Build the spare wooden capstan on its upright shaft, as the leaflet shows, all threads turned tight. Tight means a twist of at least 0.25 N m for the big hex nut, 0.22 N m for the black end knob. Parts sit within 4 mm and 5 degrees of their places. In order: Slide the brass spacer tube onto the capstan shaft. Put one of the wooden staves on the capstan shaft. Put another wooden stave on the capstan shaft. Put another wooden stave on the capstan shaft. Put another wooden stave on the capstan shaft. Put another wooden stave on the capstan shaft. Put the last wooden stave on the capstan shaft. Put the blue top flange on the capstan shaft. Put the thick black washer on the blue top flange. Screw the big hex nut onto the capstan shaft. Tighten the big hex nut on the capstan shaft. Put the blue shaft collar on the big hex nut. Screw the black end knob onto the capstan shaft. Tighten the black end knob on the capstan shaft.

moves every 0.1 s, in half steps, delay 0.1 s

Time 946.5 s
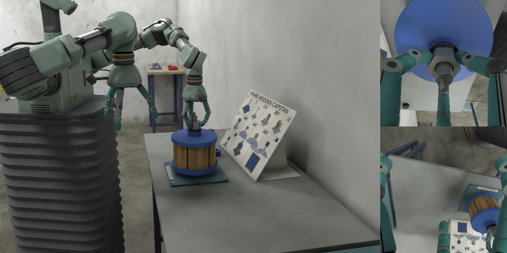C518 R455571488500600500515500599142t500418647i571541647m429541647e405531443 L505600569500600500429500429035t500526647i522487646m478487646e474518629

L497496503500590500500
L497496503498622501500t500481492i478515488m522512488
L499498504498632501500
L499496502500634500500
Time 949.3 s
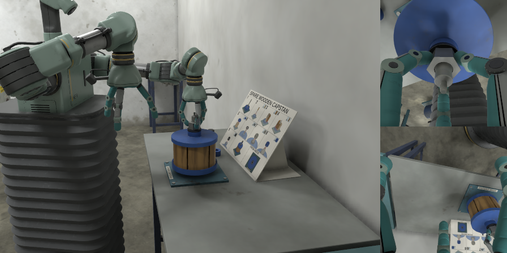C518 R454571488500600500515500599142t500418647i571541647m429541647e405531443 L505600569500600500515500401034t500525647i521487646m478487646e480563631

Lt500474487i470521480m530517480
hold
Lt500480491i477516487m524513487
Lt500493498i492506497m509505497
L497496503500498500500t500501500i501500500m499500500
L497496503500490500500t500502500i502499500m498499500
L497498503500476500500t500503500i503499500m498499500
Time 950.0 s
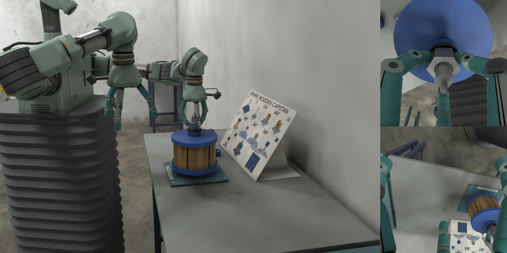C518 R454571488500600500515500599142t500418647i571541647m429541647e405531443 L505600569500600500513500401038t500527647i523486647m476486647e480562632

L499498502500440500500t500504500i503498500m497498500
L497498503500406500500t500508500i507496500m493496500
L497496503500380500500t500506500i506497500
L497496503500372500500i504498500m496498500
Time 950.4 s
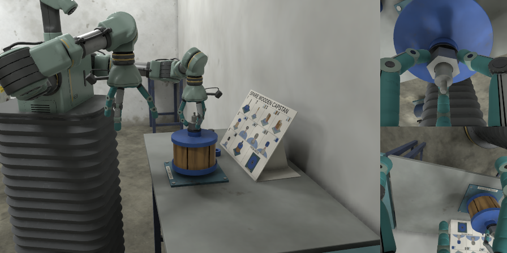C518 R455571488500600500515500599142t500418647i571541647m429541647e404531443 L505600569500600500550500414049t500533647i528484647m472484647e481557633

L499496502500372500500
L499498502500372500500
L499498502500370500500e500466500
L499498502500370500500
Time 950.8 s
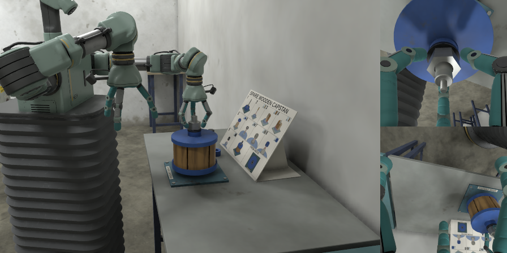C518 R454571488500600500515500599142t500418647i571541647m429541647e404531443 L505600569500600500597500475054t500535647i530482647m469482647e481549635

L497498503500370500500
L499496502500372500500
L497496503500372500500
L497496503500370500500
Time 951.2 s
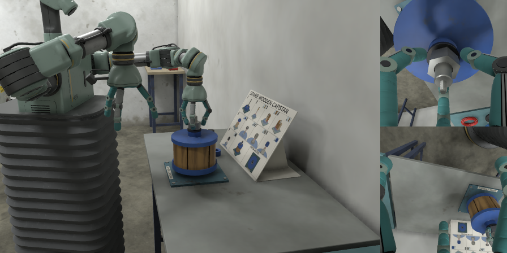C518 R454571488500600500515500599142t500418647i571541647m429541647e404531443 L505600569500600500586500551054t500535647i530482647m469482647e480542635

L496496501500370500500
L498498501500370500500
L499498502500372500500
L499496502500370500500
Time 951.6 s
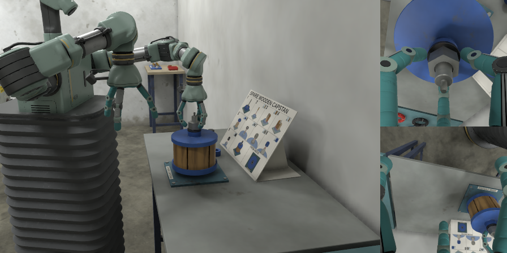C518 R454571488500600500515500599142t500418647i571541647m429541647e404531443 L505600569500600500524500597054t500535647i530482647m469482647e479534634

L497496503500370500500
L497496503500370500500
L497498503500372500500
L499498502500372500500
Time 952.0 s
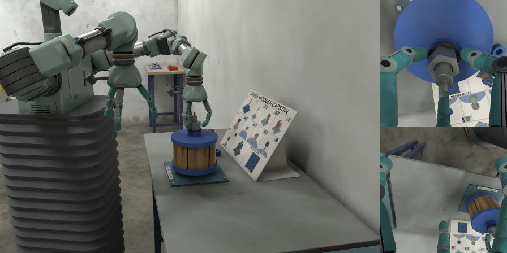C518 R454571488500600500515500599142t500418647i571541647m429541647e404531443 L505600569500600500447500585054t500535647i530482647m469482647e477526632

L499498502500372500500
L499496502500370500500e491470482
L499496502500370500500e494482487
L499496502500370500500e497492490
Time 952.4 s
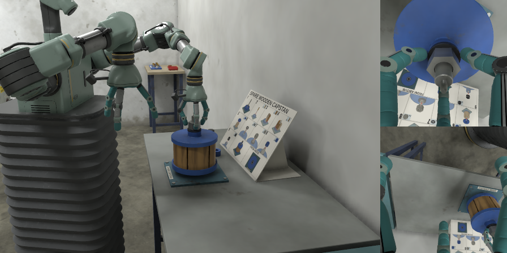C518 R454571488500600500515500599142t500418647i571541647m429541647e405530443 L505600569500600500403500522054t500535647i530482647m469482647e475520630

L497500503500370500500e501504496
L497498503499378498500e504510499
L497498503499416498500
L499496502500458500500
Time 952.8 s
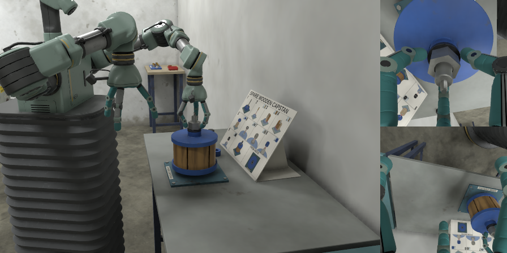C518 R455571488500600500515500599142t500418647i571541647m429541647e405531443 L505600569500600500414500449054t500535647i530482647m469482647e475520630

hold
L499496502500498500500
hold
Lt500495500i496503500m504502500
Lt500494500i495503500
